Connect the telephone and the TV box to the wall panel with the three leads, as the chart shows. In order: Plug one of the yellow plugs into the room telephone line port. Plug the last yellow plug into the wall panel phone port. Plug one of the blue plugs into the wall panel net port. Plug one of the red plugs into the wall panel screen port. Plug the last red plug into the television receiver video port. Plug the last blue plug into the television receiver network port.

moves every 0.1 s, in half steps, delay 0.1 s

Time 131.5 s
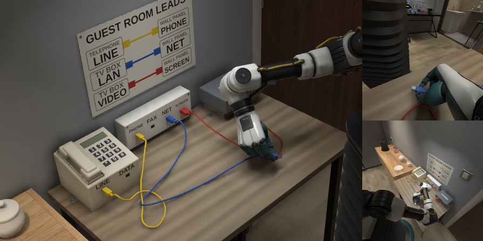C535 R541754568547588492483500401003t516533624i516557625m506545563r490543556l478542551e597698600

B512505440
B514505431
B515506427
B515506427
B514505433
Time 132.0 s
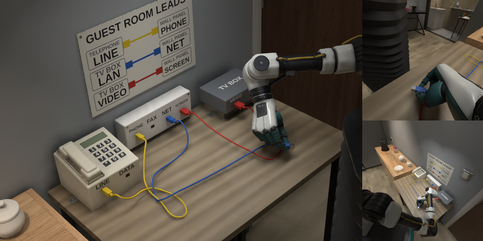C535 R553754580544588481460500408003t516533624i516557625m506545563r490543556l478542551e615698599

Rt500511497 B512504442
B509504456
B506503471
hold
hold
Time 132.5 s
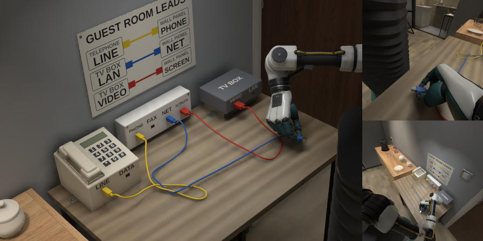C535 R561754586541588475448500415002t515534624i516557625m506545563r490543556l478542551e625698596

hold
hold
hold
R499494498
R497480505499502498500
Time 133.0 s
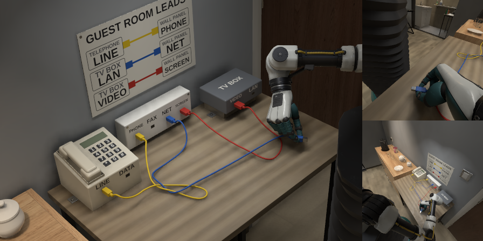C535 R561754586541588475448500414002t515534624i516557625m506545563r490543556l478542551e625698596

R495466512499506496500
R493464519495518489500
R494472521490530482500
R492482523484542476500
R492488523484546474500
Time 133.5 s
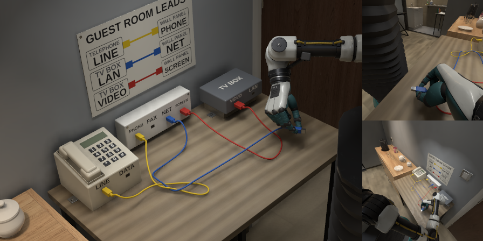C535 R560748590545581462434501425002t515534624i516557625m506545563r490543556l478542551e625692601

R493492525483548472500
R495492525483548472500
R495492525483548472500
R495492525482548470500
R495492525482548470500
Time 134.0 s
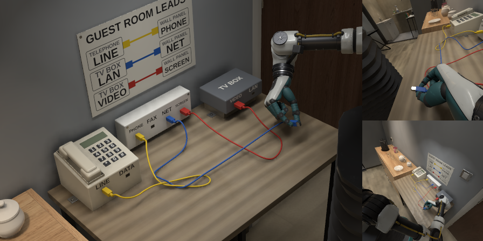C535 R558746595541562433411512456002t515534624i516557625m506545563r490543556l478542551e626688604

R496494526481546470500
R496494526481546470500
R496494526481546470500
R496494526481546470500
R497496526481546470500
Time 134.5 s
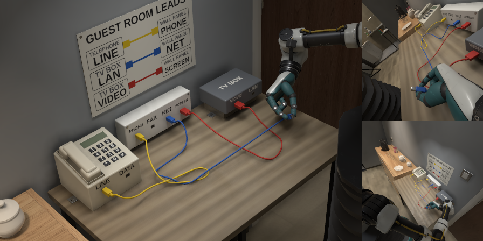C535 R556744602523540412405531489002t515534624i516557625m506545563r490543556l478542551e628684606

R497496526479546471500
R496496526479546471500t502511496i502491497
R496496526477544472500
R496496526477544472500
R495498525477544472500
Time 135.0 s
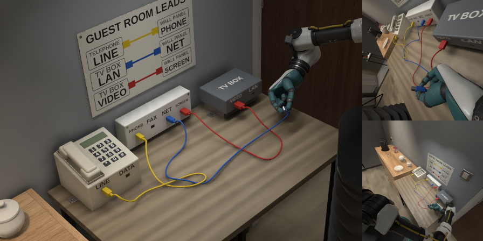C535 R554743608495520402417554515002t516534623i517558625m506545563r490543556l478542551e631680608

R496498526477544472500
R496498526475544472500
R496500526474544470500
R496500526474544470500
R495500525474544470500
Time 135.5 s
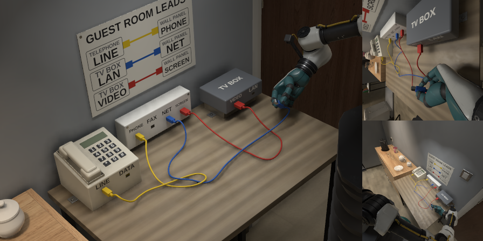C535 R552743615462505408442576528002t516534623i517558625m506545563r490543556l478542551e635675610

R496500526473542473500
R495502525473542473500
R495502525473544473500
R495504525471544473500
R495504525472544475500
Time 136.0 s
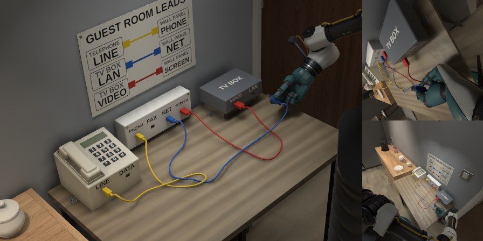C535 R550744623431498428472593524002t516534623i517558625m506545563r490543556l478542551e637668612

R497506524472544475500
R496508522472544475500
R498510521472544477500
R498512520473544479500
R496512522476540482500
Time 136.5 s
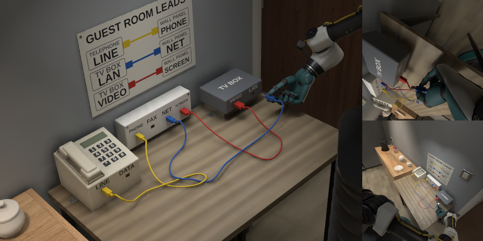C535 R548747630409499459497600506002t516534623i517558625m506545563r490543556l478542551e638664613

R485518527481532487500
R475522535487522491500
R474520531
R478516525t501513496i501487495
R487508512t501511497i501489496m500500499
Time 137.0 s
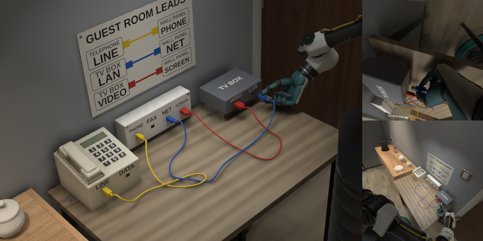C535 R543752638404502474503600495002t516534623i516558625m506545563r490543556l478542551e637674609

Rt501510497i501490496
hold
hold
hold
R499494498498502494500
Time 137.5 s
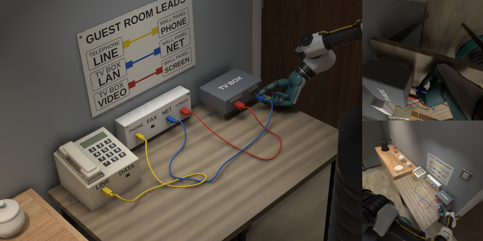C535 R543753639404502474503600495002t517534624i516558625m506545562r490543556l478542551e637676608

R498494501495502491500
R499492502495504489500
R499494502493502492500
R498494501496502495500
R495496504
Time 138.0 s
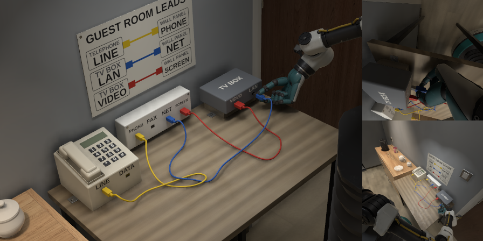C535 R543753640403508475510599491002t517534624i516558625m506545562r490543556l478542551e636675609

R493496504
R493496504
R493496504
R493496504
R493494504t500511496i502489496
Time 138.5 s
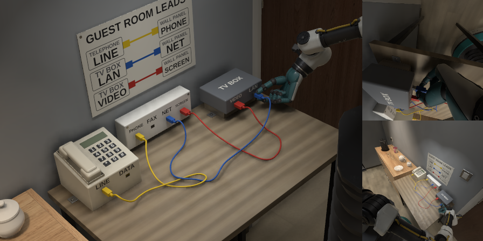C535 R541753641403508476510599491002t516534624i516558625m506545562r490543556l478542551e635676609

R492494507t501514495i503486495
R492494507t501516494i503483493
R491494505t502518493i503480491
R493494504t504520492i504477490
Rt505522490i505475488
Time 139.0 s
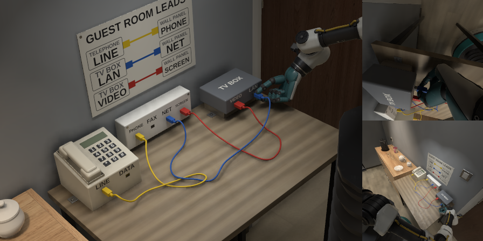C535 R541752642403508476510599491000t514536623i516558625m506545562r490543556l478542551e634677608

hold
Rt505522491
hold
R496494499t502511496i502487495
R497496497t500500499i500500501
R502496493t500498500i500502500
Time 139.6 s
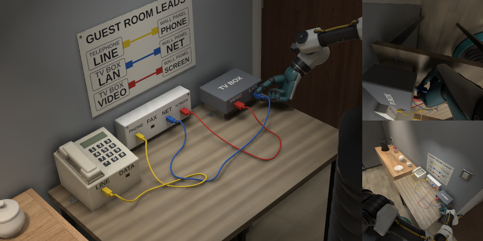C535 R540752642403508476510599491001t514536623i516558625m506545562r490543556l478542551e634677608

R507496488503500503500
R511496482504500505500
R513496481506500506500
R513496481506500506500
R511496482506500506500
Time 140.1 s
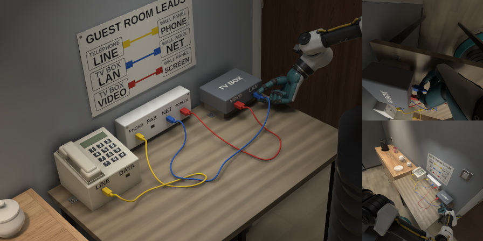C535 R542752640403505476507600494004t514534623i516561625m506545562r490543556l478542551e637673609

R508496485504500505500
R506496492
Rt500499500i499501500m500500502r500499502l500499502
Rt500498501i499502500m500499507r500496504l500499504
Rt501500502i500497501m500499512r500497510l501498508
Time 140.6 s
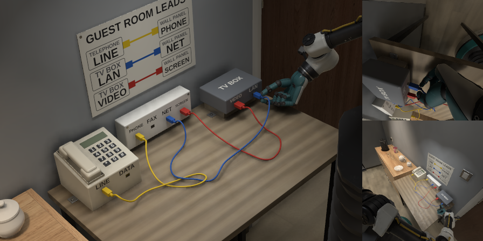C535 R544752638403503476504600496005t514534623i515561625m506545563r490542557l478541552e638672610

hold
Rt501503501i501495500
Rt500505500i501493500
Rt500506500i500498500
Rt500505500i500499499
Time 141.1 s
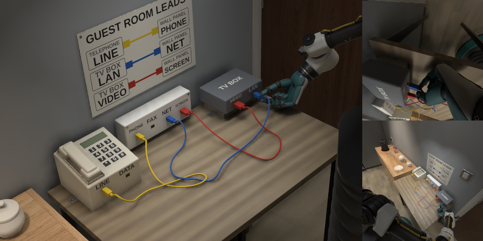C535 R544752638403503476504600496000t515536625i516557627m506544574r490540566l479539560e638672610

R496496499t500505499i501490498
R492494502t501512496i503484495m500500498r500501498l500500498
R489492505t501513495i503483494m500500497r500500497
R488490508t502515495i503481493m500500497r500500497l501500497
R486490510t502516494i503480492m500500497r500500497
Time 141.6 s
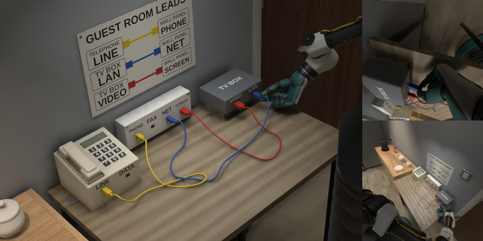C535 R544752638403503476504600495000t514538625i516555627m506544572r490540564l479539558e638673610

R485490513502500501500t503518493i504478491m500500497r500500497l501501497
R482490518t502519493i503475490m500500497r500500497
R477488522t500519493i499474489m500500497r500500497l500500498
R479488515t502518493m500500497r500501497l500500498
Ri505473489m500500497l500500498
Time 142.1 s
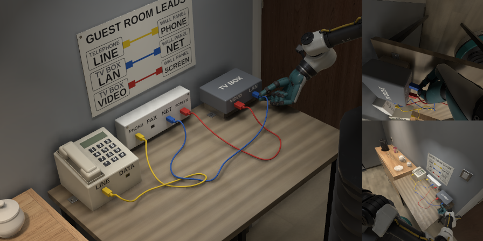C535 R543752639403503474505600495000t513541624i516557627m506544567r490540559l479540554e637674609

hold
Rm500500497r500501498l500501498
hold
R484490509
R490492503m500501499r499501499l500501500
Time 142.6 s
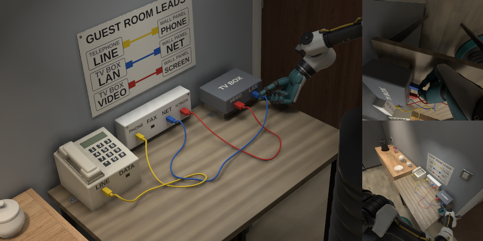C535 R543752639403504475505600495000t513541624i516557627m506544563r490542556l478541551e637674609

R497496497l500501500
R498496494t503511495i503481493m500500502r500500501l500500501
R500496494t502498499i501498498m500499506r500499506l501499503
R502494493t501490500i499508499m500499510l501497506
R508492493t500489501i499509499r500499504l501498506
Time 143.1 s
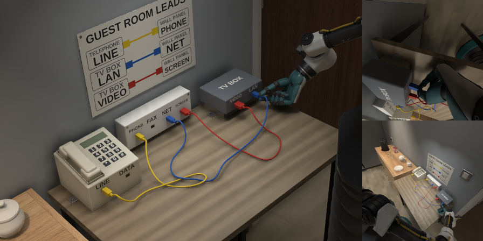C535 R543752639403503475504600496000t515538624i516557626m506544567r490541560l478541553e637672610

R525488492t499490501i499509499m500500505r500498504
R536482489496496501500t500496500i500504499
R523458480492488507500i500501500r500500502l500500502
R498434471486480510500t501495500i500505500r500501502
R474420462485476513500t500489500i500511500
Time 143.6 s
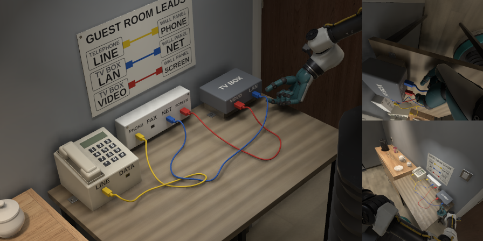C535 R548747636404499471501600493012t515528624i515566625m507544574r490540565l479539559e637661614

R464422457483476513500i500510500
R462432459485478513500i500506500
R467442466486480510500i500502500
R475458474490486507500
R483468480494490506500
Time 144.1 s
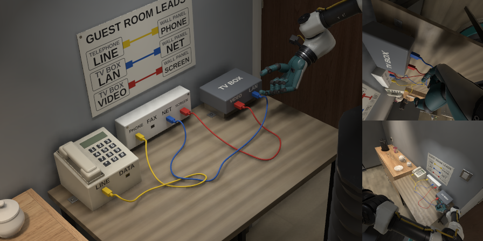C535 R541730627412486455495598480028t515517624i515577625m507544574r490540566l479539560e633657616

R492482488
Ri500499500
hold
hold
hold
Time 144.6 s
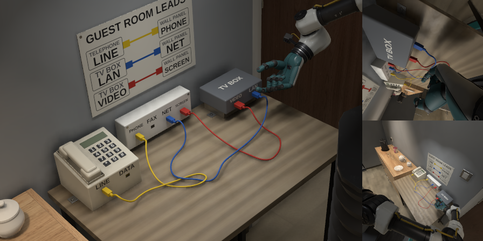C535 R539728625413483453493597478028t515517624i515577625m507544574r490540566l479539560e633657616

hold
hold
hold
hold
hold
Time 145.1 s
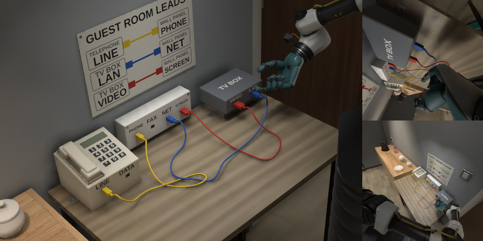C535 R539728625413483453493597478028t515517624i515577625m507544574r490540566l479539560e633657616

done
